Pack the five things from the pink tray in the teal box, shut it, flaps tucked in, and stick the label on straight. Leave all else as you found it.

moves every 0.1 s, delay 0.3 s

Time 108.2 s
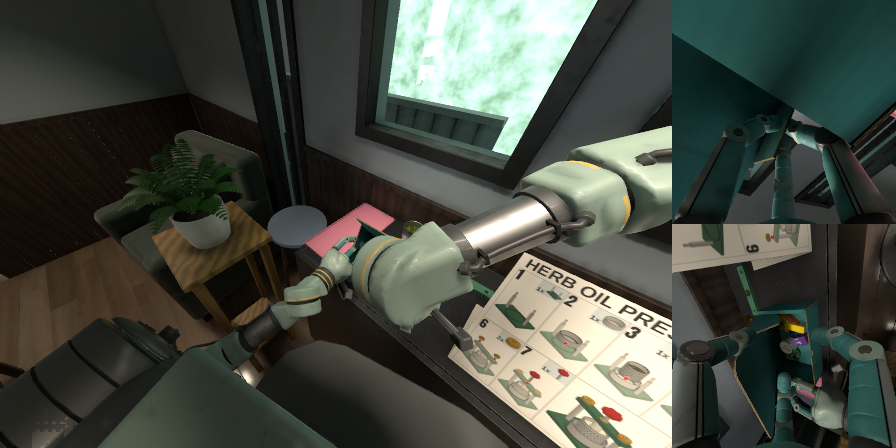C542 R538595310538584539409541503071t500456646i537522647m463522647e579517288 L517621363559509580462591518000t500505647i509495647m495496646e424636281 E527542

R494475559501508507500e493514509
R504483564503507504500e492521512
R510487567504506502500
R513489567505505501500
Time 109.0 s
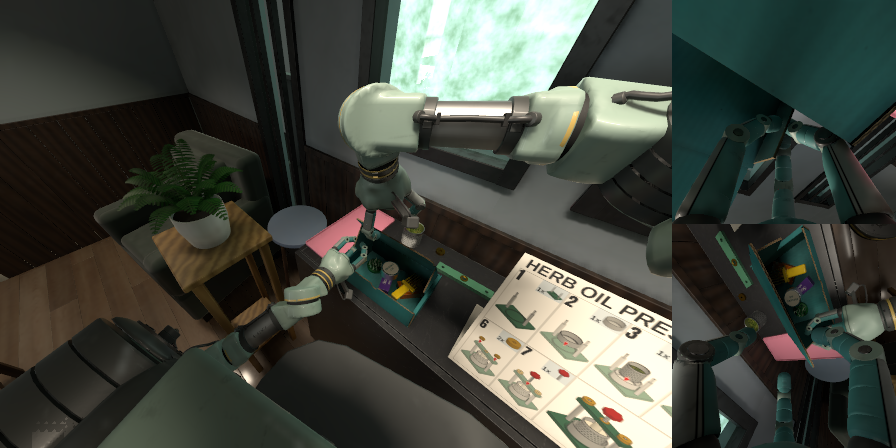C542 R528576345527592529405521521071t500456646i537522647m463522647e573519291 L517621363559509580462591518000t500505647i509495647m495496646e425636280 E527542

R492521494
R488517487501500500500
R488515485499500501500
R489515486
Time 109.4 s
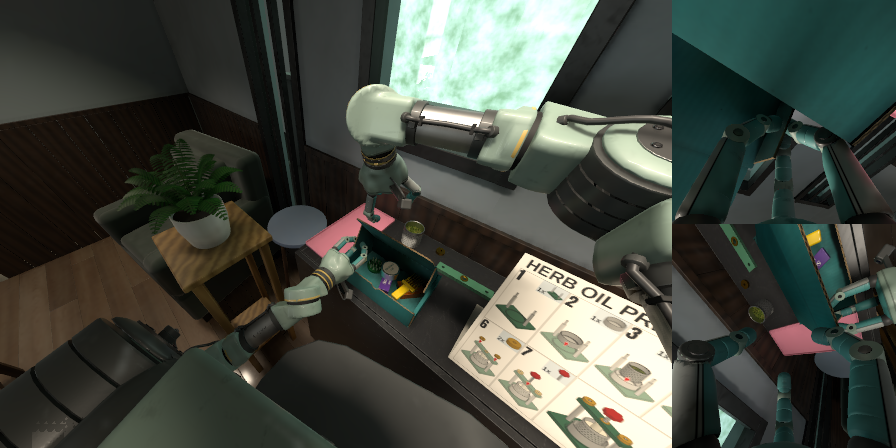C542 R530580357528591530405521525071t500456646i537522647m463522647e568526295 L517621363559509580462591518000t500505647i509495647m495496646e425636280 E527542

R490517488i502501500
R492519489499500501500
R493520490499500501500i504502500
R494521492499500502500i505503501
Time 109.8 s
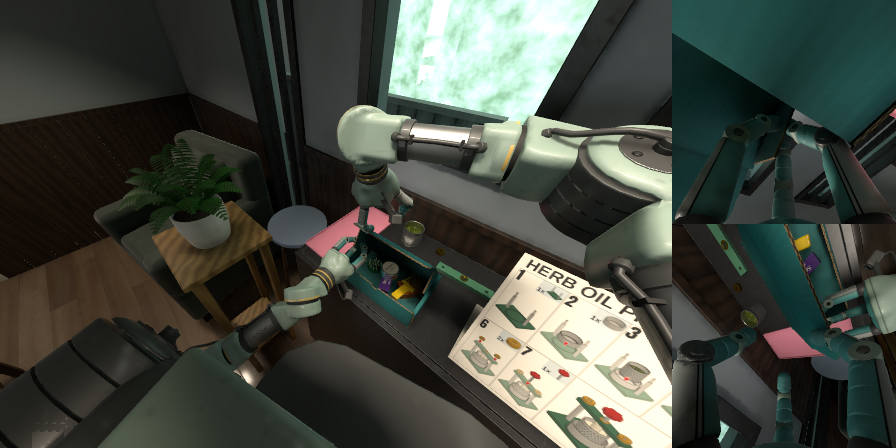C542 R527585354527591530405520525068t500456646i535520646m463522647e568528295 L517621363559509580462591518000t500506647i510495647m495497645e425636280 E527542

R496518494499500501500i507504501
R497513495i509504502
R499506497i510505502
Ri511506502
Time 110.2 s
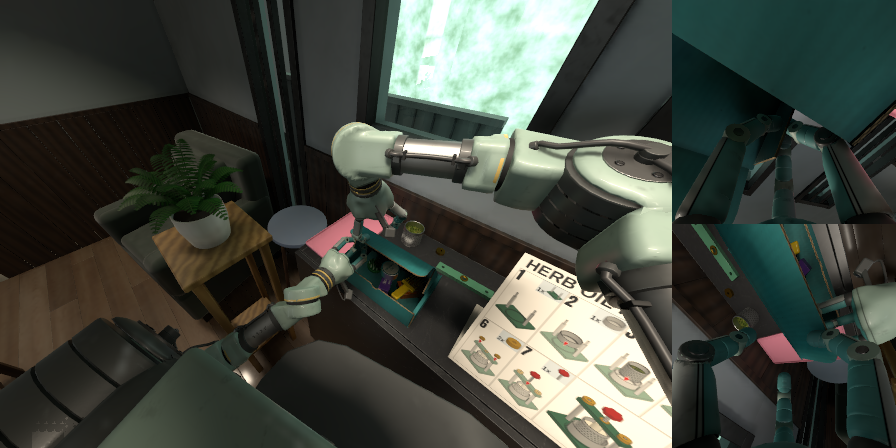C542 R524591351526592529405519525067t500456646i532519645m463522647e568531296 L517621363559509580462590518000t500506647i510496647m495497645e424636280 E527542

Ri512507502
Ri513507502
Ri513507502
Ri512507502
